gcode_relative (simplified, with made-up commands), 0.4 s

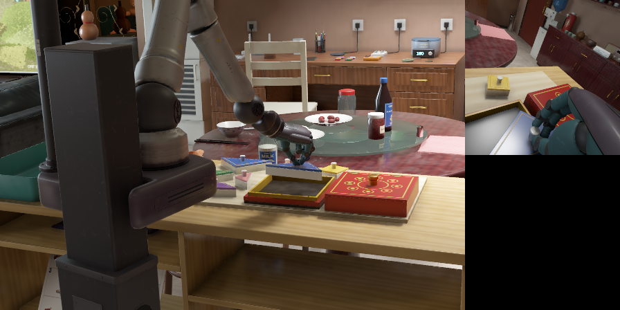R 598 -13 124, 34 9 -94, 76 -62 22, 3, tips 14 37 124, 24 60 126, 6 50 122, -10 43 56, -22 42 51. Base. Camera -996 -1001 639, 77 58 -26, 59 -80 -5

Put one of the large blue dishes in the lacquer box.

G91 G1 X-13.4 Y9.1 Z-20.8 A0.0 B0.0 C0.0 S0.0
